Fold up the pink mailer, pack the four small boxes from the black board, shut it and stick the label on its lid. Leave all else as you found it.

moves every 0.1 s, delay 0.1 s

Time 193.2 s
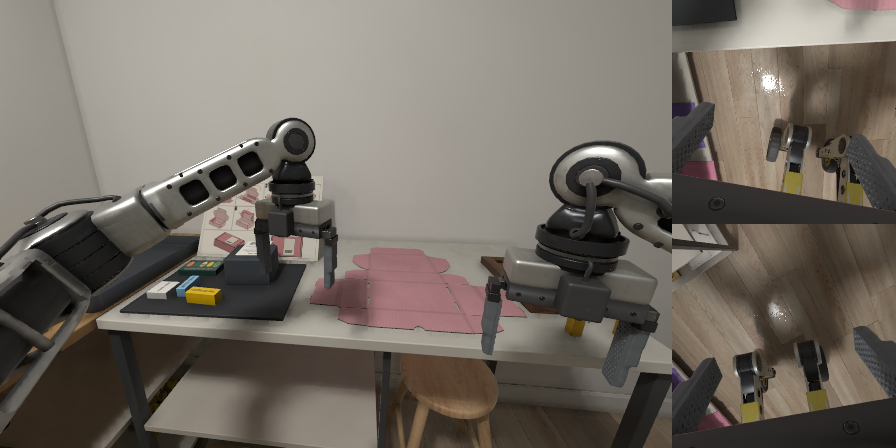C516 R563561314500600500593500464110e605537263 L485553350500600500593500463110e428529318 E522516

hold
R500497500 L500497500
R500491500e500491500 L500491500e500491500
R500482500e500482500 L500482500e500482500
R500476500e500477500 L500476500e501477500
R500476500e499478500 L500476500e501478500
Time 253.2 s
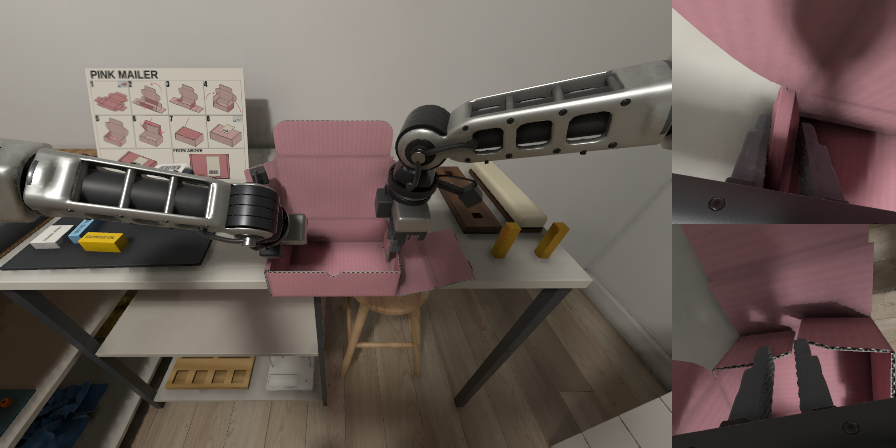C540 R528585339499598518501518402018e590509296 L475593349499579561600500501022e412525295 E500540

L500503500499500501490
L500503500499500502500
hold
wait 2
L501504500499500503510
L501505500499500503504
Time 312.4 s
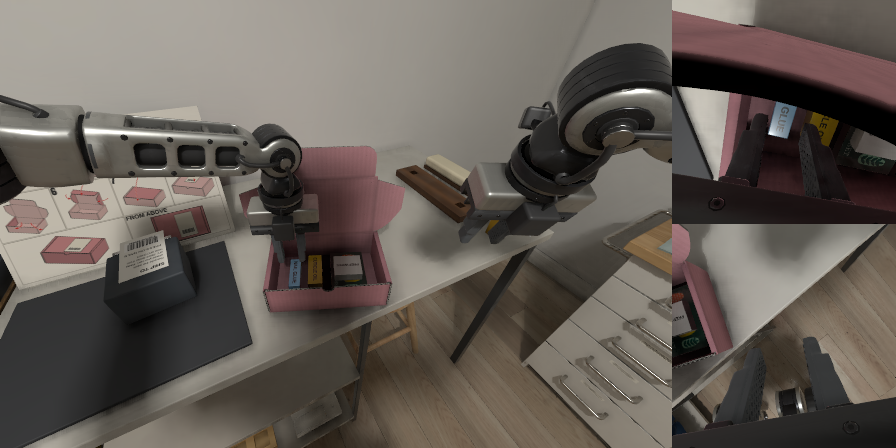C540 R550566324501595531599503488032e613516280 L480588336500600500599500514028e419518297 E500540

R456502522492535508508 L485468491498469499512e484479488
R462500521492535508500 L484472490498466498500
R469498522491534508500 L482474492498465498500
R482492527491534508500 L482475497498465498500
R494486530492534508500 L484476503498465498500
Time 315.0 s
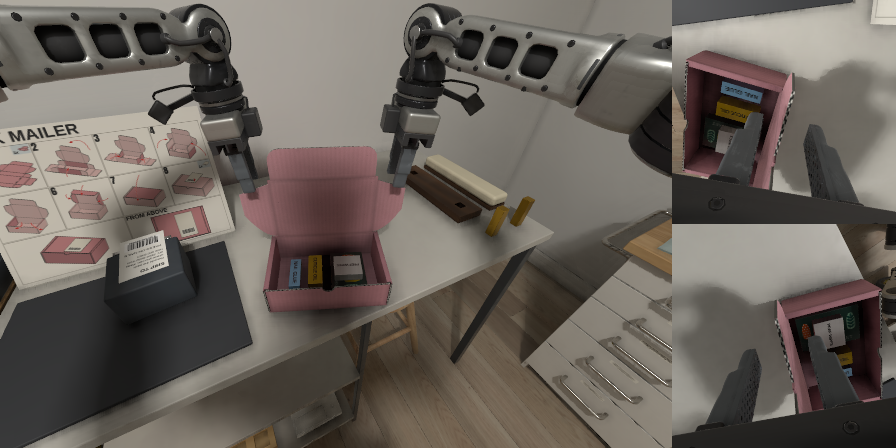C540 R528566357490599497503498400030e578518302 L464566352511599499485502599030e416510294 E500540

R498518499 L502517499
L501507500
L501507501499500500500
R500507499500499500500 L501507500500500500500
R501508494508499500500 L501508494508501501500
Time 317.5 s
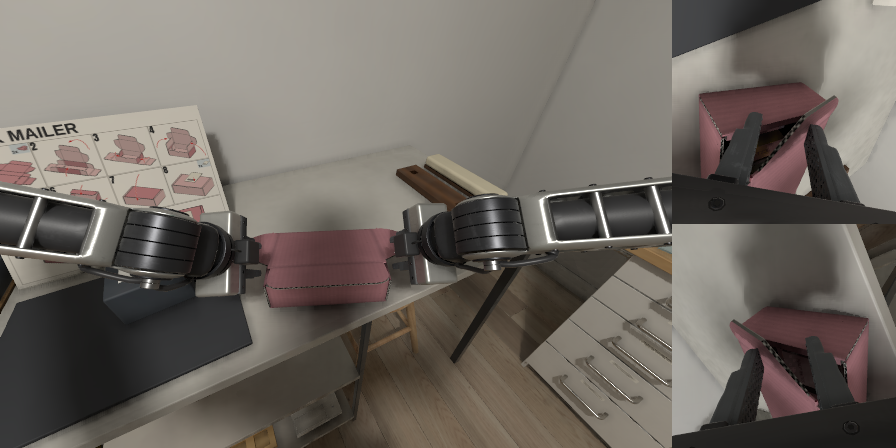C540 R529585337478576562506564424036e609524286 L466584332512575564494436576036e395515280 E500540

R499482521509505496500 L499482521508495505500e515489510
R499490513505504497500 L499490513504496504500
R500497504502501499500
R500499500 L500500500501500500500
hold
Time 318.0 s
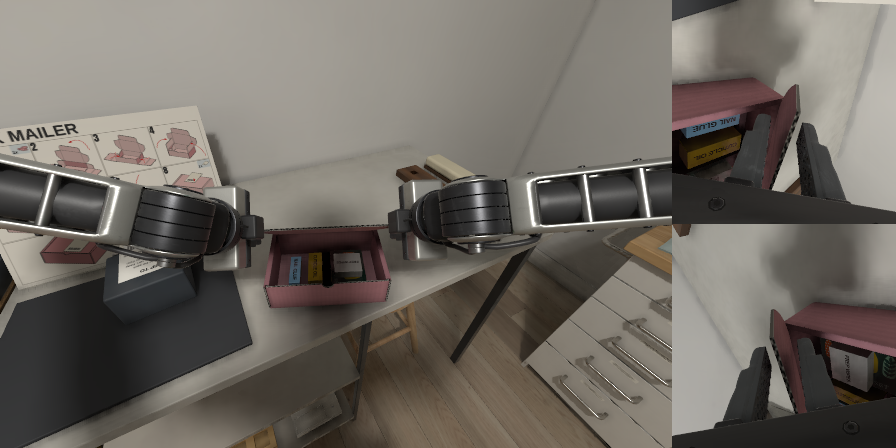C540 R529579343484569570506572431024e606522288 L466579338504569572494428569024e399512283 E500540

hold
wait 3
L499501500
hold
hold
R500500500500500500476 L500500500500500500476
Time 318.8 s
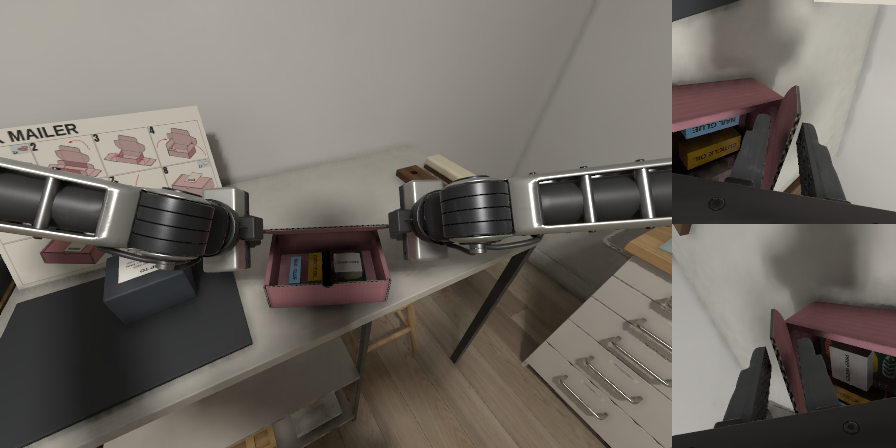C540 R529579343484569570506572431024e606522288 L466579338505569572494428569024e399513283 E500540

hold
hold
hold
hold
R499500501497507506500 L500500500498494494500
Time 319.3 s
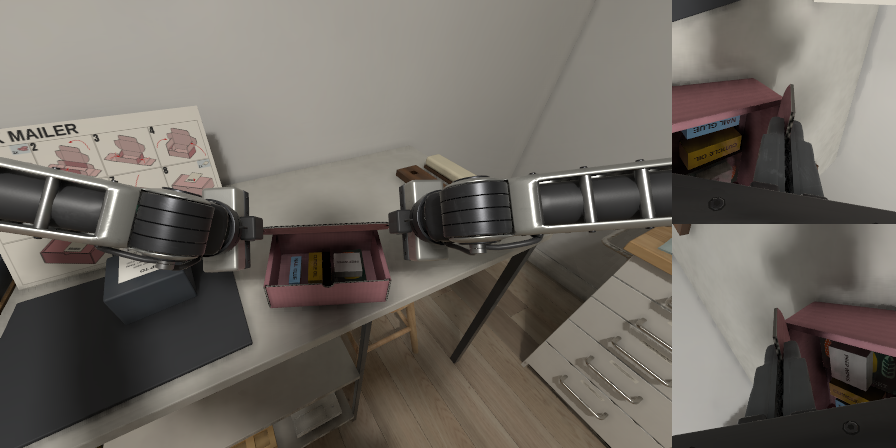C540 R529579343484569570506572431002e606522288 L466579338505569572494428569002e399513282 E500540

R499500501492516514500 L500500501494485485500
R498500502488522519500e495503504 L501499502491478479500
R497498502486525520500 L502498502489475478500
R497498502485527519500 L503498502488474479500
R495498502485528518500 L504498502488472480500
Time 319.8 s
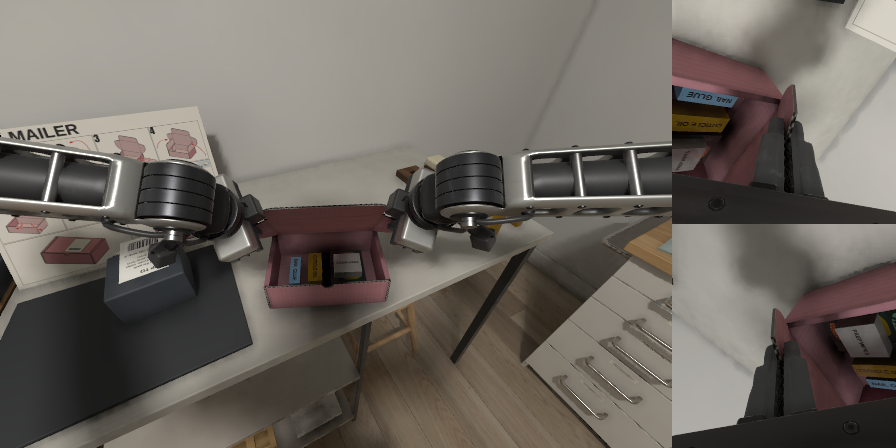C540 R528578344486579560459551424004e604524290 L466578339504579561447449568004e398515283 E500540

R494498502485529517500 L506498503488471481500e508500507
R492498502485530516500 L507498503488470482500e512499509
R491497502486531514500 L509498504489469484500e513501511
R490497503487532513500 L509498504489469485500e514500511
R492497503490532512500 L507498504492469487500
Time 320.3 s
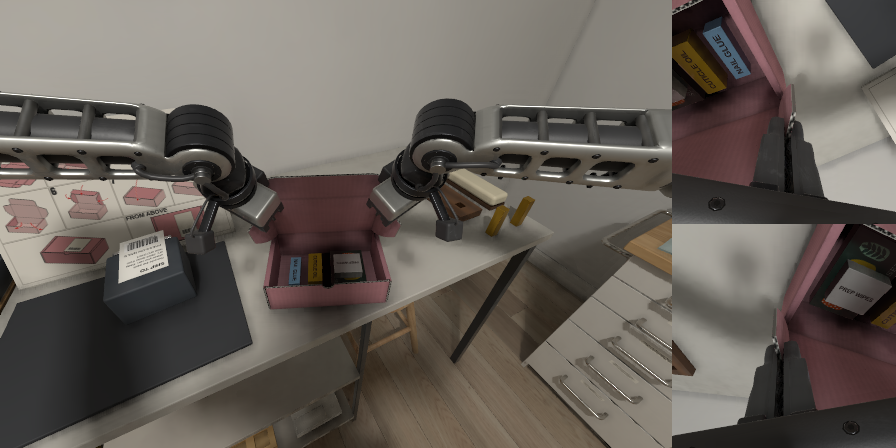C540 R525576346492590543414516452003e596524295 L469576341501590544407484534003e404515288 E500540

R492498501493531511500 L507498503495468489500
R492500500498530510500e489500506 L507500501499469489500
R493502498502530510500e492499504 L507502499503470490500
R496505494509521508500 L505505495509479493500
R499508491515510505500 L503509491516490497500
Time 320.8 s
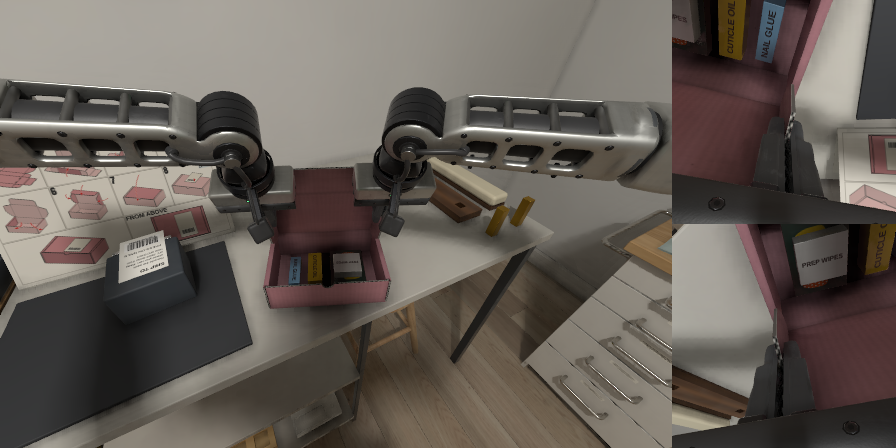C540 R521576345497589545400497500002e592525298 L473576341495589545401503484002e408516291 E500540

R501512489520503503500 L501512488520497501500
R502514488522500501500 L500513488522500502500
R503514489522496498500 L499514489522504505500e504510505
R504514491521493495500 L498514491520507508500
R503511494516493494500 L498511493515507508500
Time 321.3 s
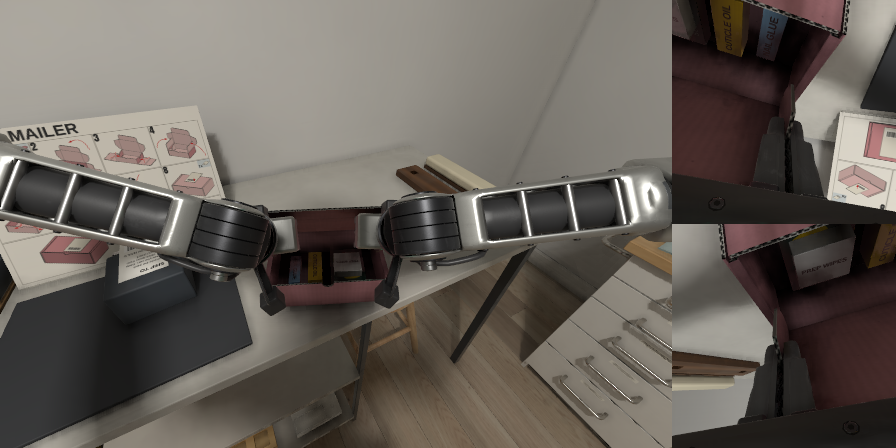C540 R522583339494565576400498494002e596532296 L473583335493565576401502490002e409521293 E500540

R502506496510495496500 L498506496509505506500
R501502498504497498500 L499503499504503503500
L500501500
hold
R500500500500500500500
hold
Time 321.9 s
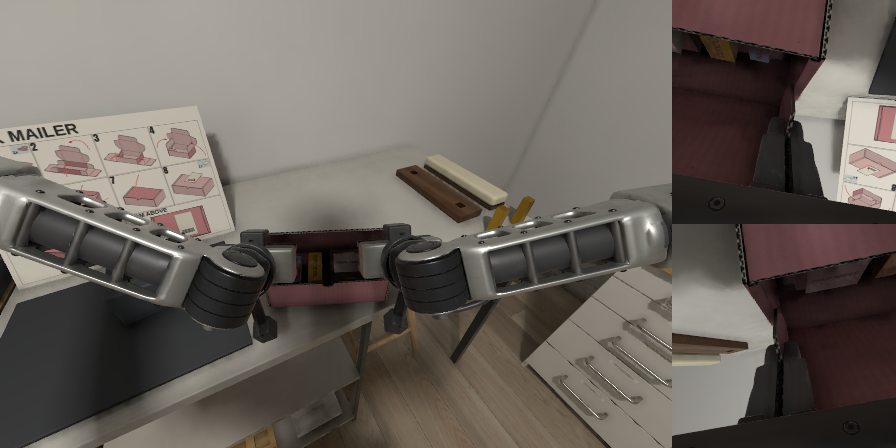C540 R523585338493558581401502490002e596534296 L472585334494558582400497495002e410523294 E500540

R500500500500500500513 L500500500500500500513
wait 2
L500500500
hold
R501492489 L500492488
R503481473e503489499 L501481473
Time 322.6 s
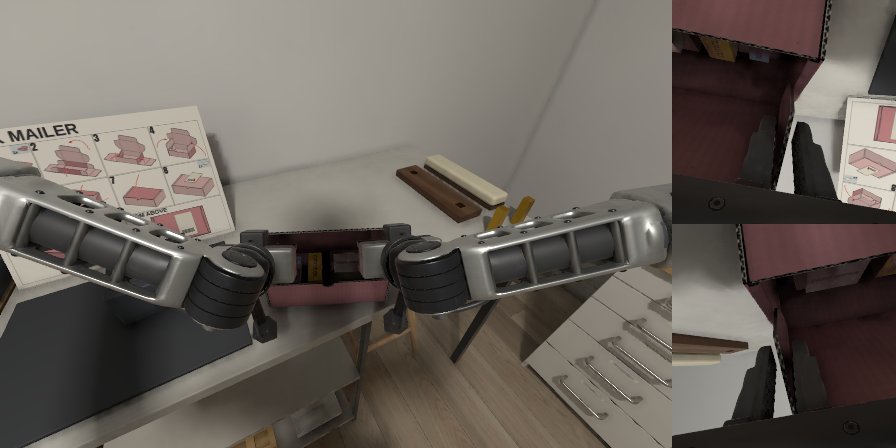C540 R523584337493558581401502490015e596534296 L472585333494558581400497494015e410523293 E500540

R516478477493497495500 L490480476492504504500
R533484494482492490500 L473490493481509510500
R532490503477493499500 L473499505478517508500
R520492503478499515517 L487504507481526502500e461491460
R512493502479504525500 L496507508484530499500
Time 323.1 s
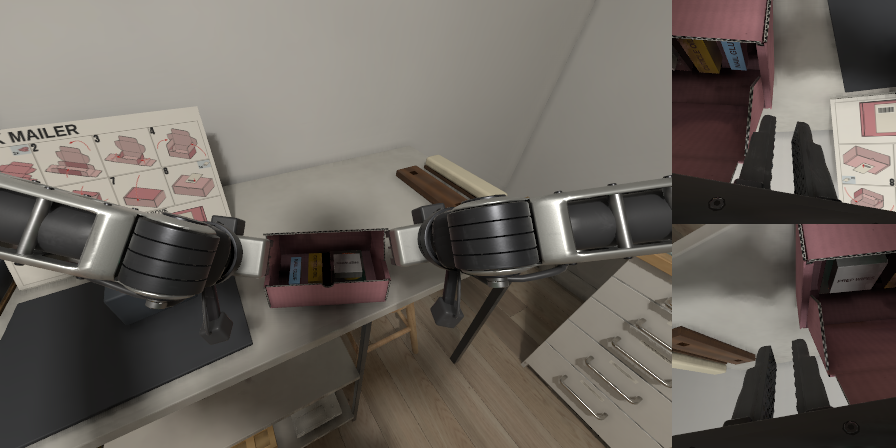C540 R534576331489576564402501481015e612525283 L464579327502576566402489515015e394514279 E500540

R511492502480506527500 L499508509486531498540
R511491502480506526500 L500509510486530498540
R509491501481506525500 L500509509487529498540
R507491500481506526500 L501508509490529498523
R503491498481506526500 L503510509495531498500
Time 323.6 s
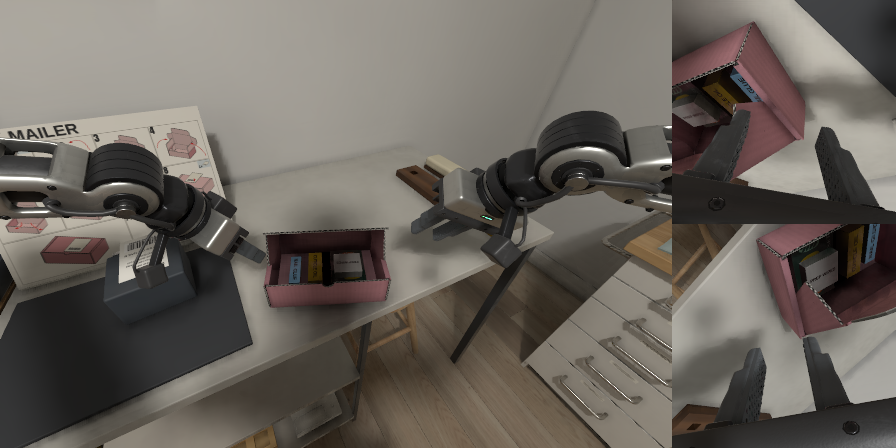C540 R539571332456581537412452500032e623528269 L463584332533588534424503565072e389516273 E500540

R498491496481506527500 L506512510499533499500
R494492493480506527500 L508512511503534499500
R492492491480505527500 L510512511505534499500
R490491491480505527500e503508494 L509512510505534499500
R489492492480506527500 L507509507504527499500
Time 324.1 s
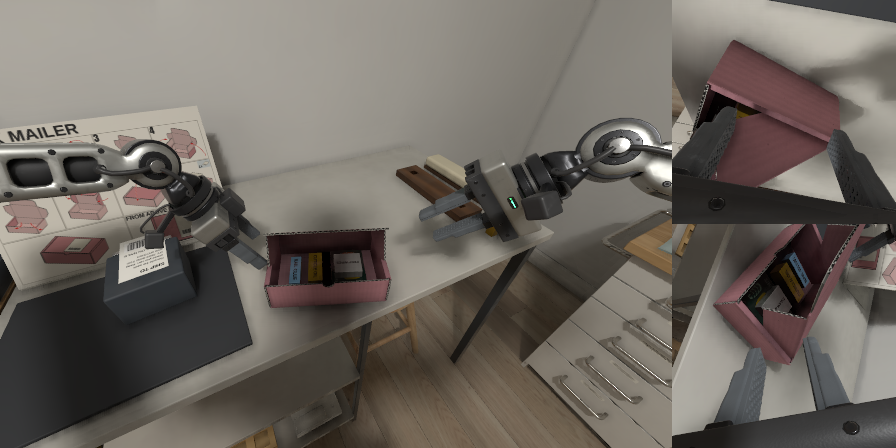C540 R537567329422561517446422532032e626533264 L467590338548587510474503597076e395525282 E500540

R490492493480506527500 L504505504
R486493493480505527500 L501501501501503500500
R479493495480505527500
R480495496484504521500
R490498498492503510500
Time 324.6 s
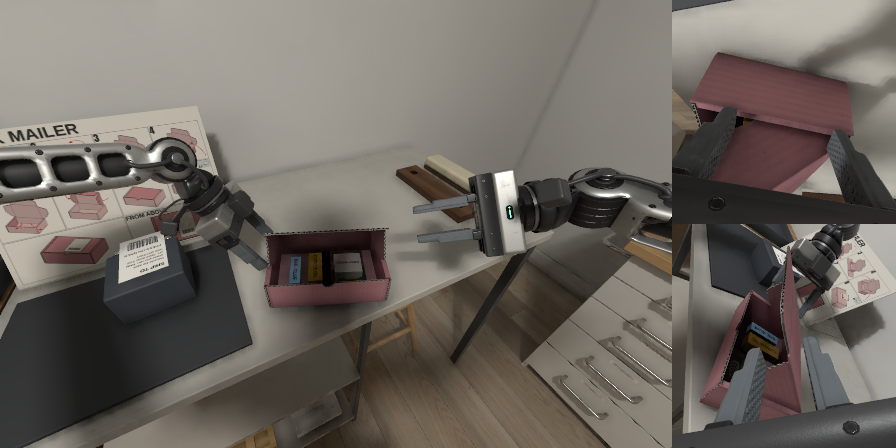C540 R529563326403522511490425565032e625541263 L468591340550587504492500600076e396527283 E500540

R498499499498501503500
hold
hold
R485505500502500500494 L500508501
R471509501503500500500 L500514502
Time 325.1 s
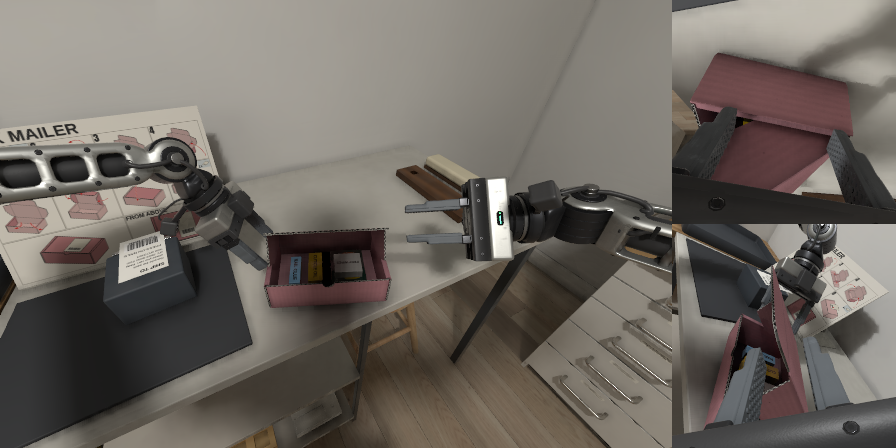C540 R528563326402518512495427568031e625542264 L468592340550587504492500600076e396527284 E500540

R472509502 L499512501
R482504501
R491502501
R496501501500500500474 L500503500
hold
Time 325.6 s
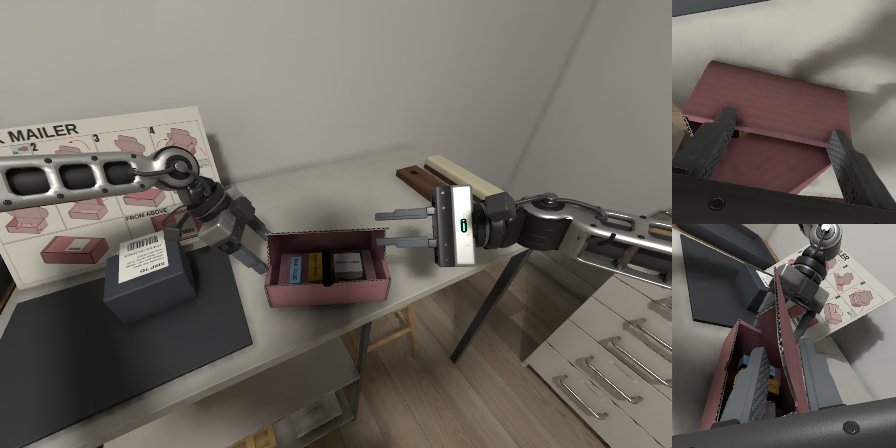C540 R517566326402517512495425566013e621545270 L468595340550586504492500600076e397529284 E500540

hold
hold
R500500500503500500500
R500503498514500501500
R500507496526500502500
R501509496532500502500
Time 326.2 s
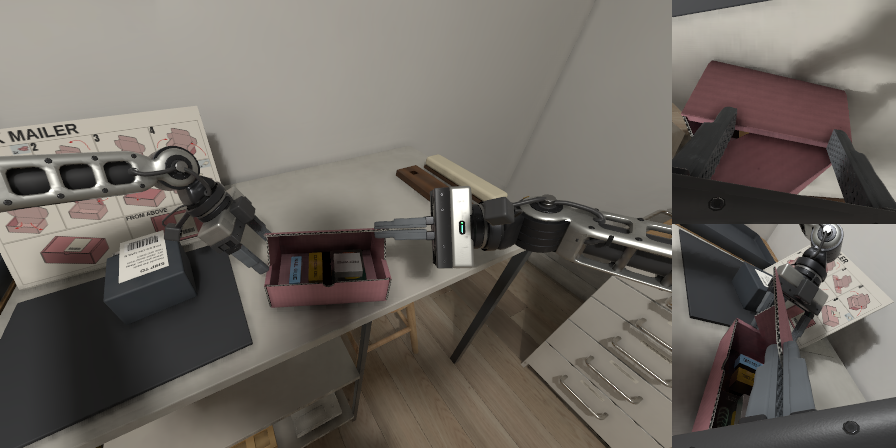C540 R517567325402514514496417555002e622549267 L468595340550586504492500600076e397529284 E500540

R500509497534500502500
R500509499535500502500
R500510500535500502500
R500510501535500503500
R499510502535501503500e489527494
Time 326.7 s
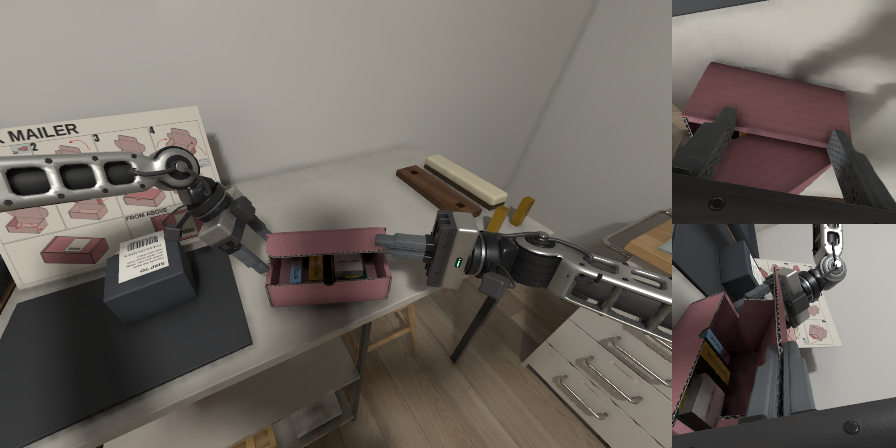C540 R517572324402500517500400497002e619563262 L468595340550586504492500600076e397529284 E500540

R499509504534501503500
R498509506534500502500
R498508507535500502500
R498508507535501503500
R498507508535501503500
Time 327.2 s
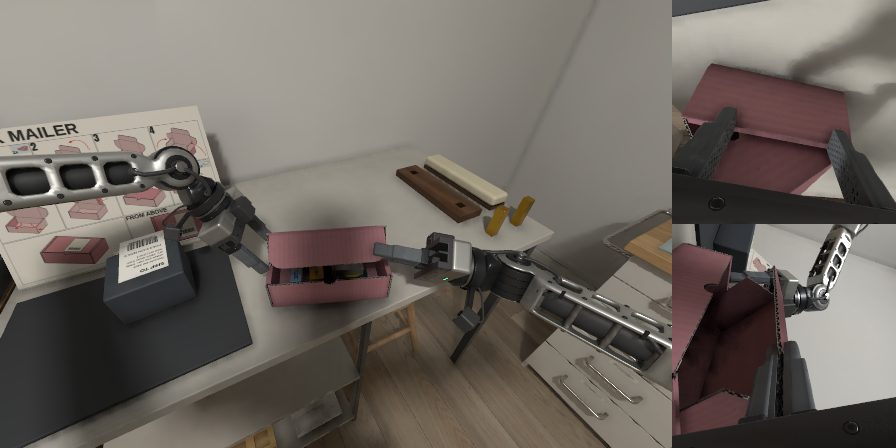C540 R517577326402485512505421439002e611576261 L468595340550586505492500600076e397529284 E500540

R498505507530501503500
R499501502509501501500
R499496497487501500500
R499494495478500499500
R500495496481500499511
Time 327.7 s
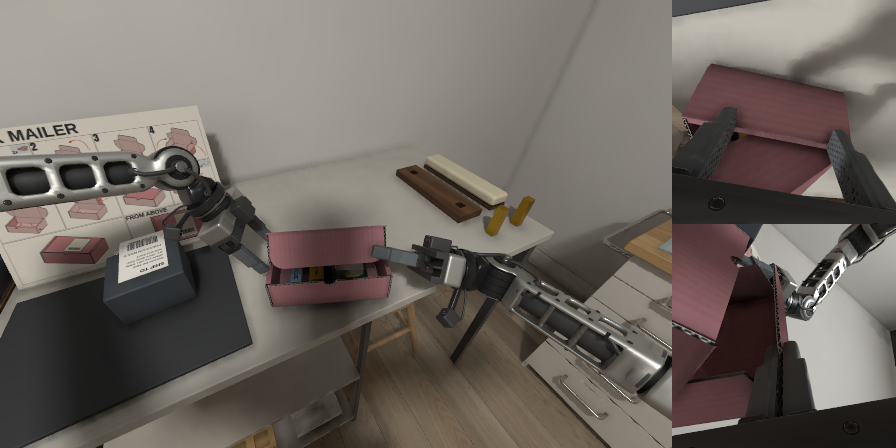C540 R517578327402481510505432427002e609578261 L468595340550586505492500600076e397529284 E500540

R500498497489500500500
R500500499
hold
R503500500499500500500 L499499500e501494500
R518500496491500499500e514486493 L493483502498497501500e498487498
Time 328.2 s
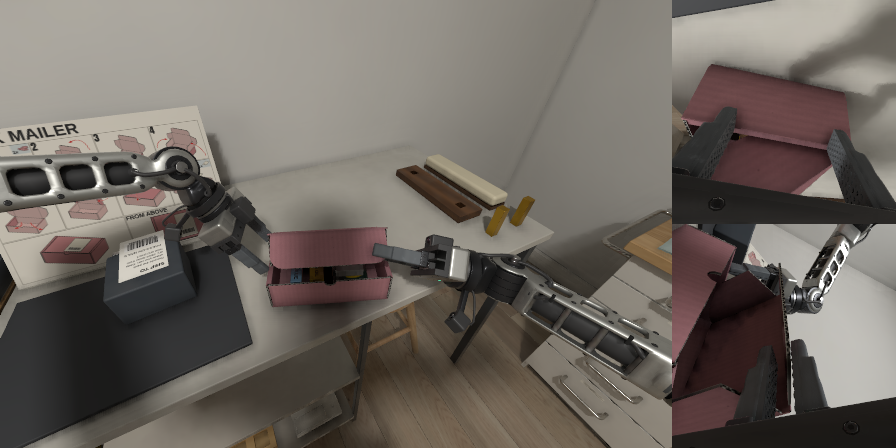C540 R517577326402483513505422437014e612576260 L468595340550586505492500600076e397528284 E500540

R532499492485499497500 L489466507497492502500
R528495492496498488500 L489470516495482505500
R513493495512495479500 L491487524492473507500
R506491498520493474500 L493495529491468508500
R506491498522493473500 L495495531491467508500
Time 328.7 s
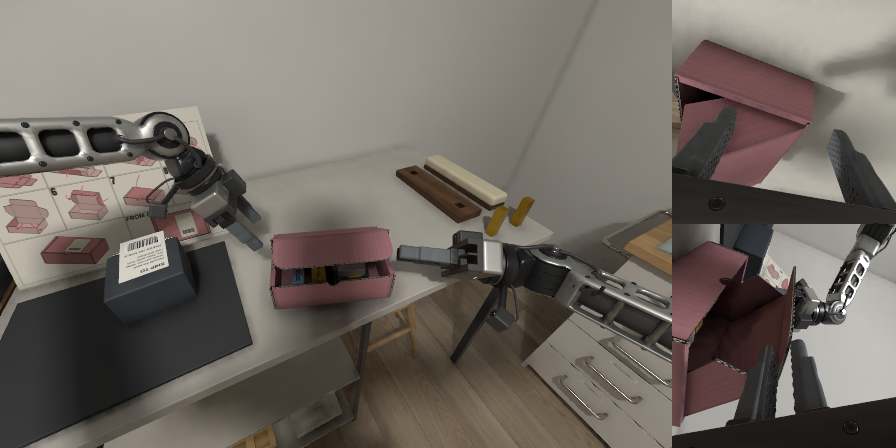C540 R527575323401505509490423437013e622560259 L463584348541591510462507592076e400519286 E500540

R506489498522494474500 L501496528491467508500
R505489499522494474540 L509498523491468508534
R502489501522493474540 L519501517491468509500e543487520
R499490502522493474538 L528504512491467509500e550489520
R493491502521493474500 L533506509491467508500
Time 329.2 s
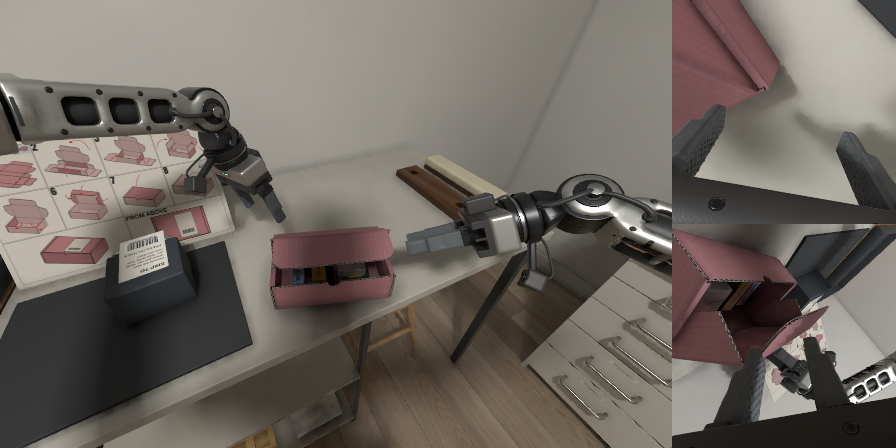C540 R529569323413548509472465411054e624547264 L468583361519597512415511552110e421513297 E500540

R489491503521494473500 L533505508491468508500
R484489505522494473500 L530506507491468508500
R482487506523494474500 L526509505492470508500
R481487506522494474500 L520523499495480505500
R480488506521494474500 L514536493498491502500
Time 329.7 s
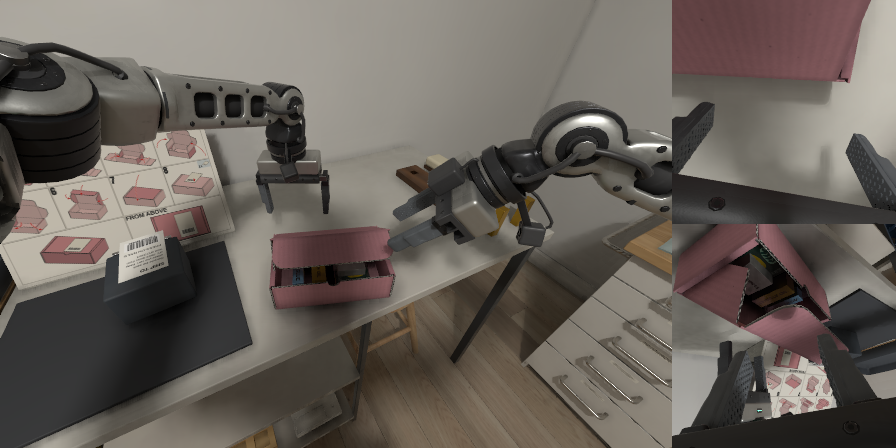C540 R522563325442577527478518404055e614539281 L484588364501600501400501496110e448519303 E500540

R474490506520494476500 L507534489
R466494504519494478500 L503523487
R455503501517495480500 L500511492
R449510499514496484500 L500504497
R465508499508498491500
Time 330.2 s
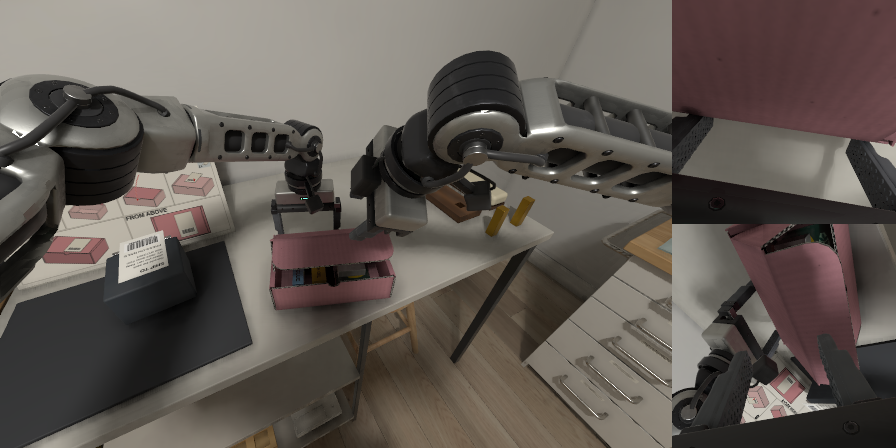C540 R503561327471581551503554416055e587530301 L487600359500600500400500492110e447523304 E500540

hold
R500500500500500500500
hold
R500501499
R505509499500497500500 L501500498500497500500
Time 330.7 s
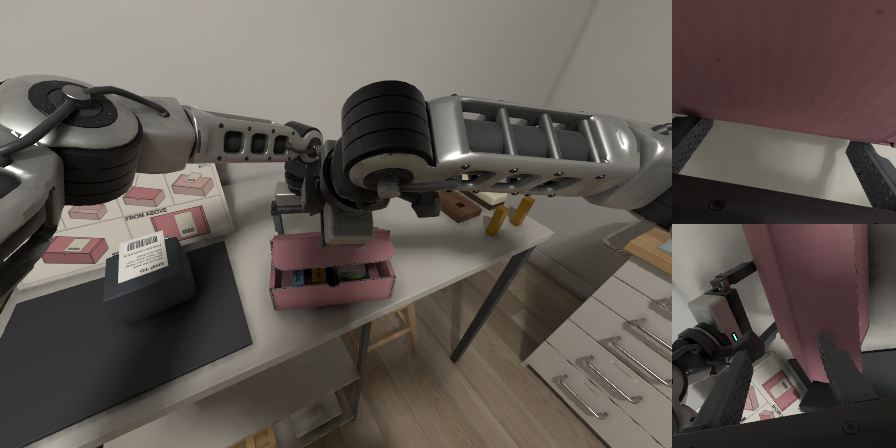C540 R498563327475580554507558418055e583530302 L487600359500600500400500492110e447523304 E500540

R509519498500494500500 L503500495500494500500
R508523499 L503500496500495500500
R503522500501498500500 L501500498
R500520502e504508498
R500518505e501507499 Le499501500
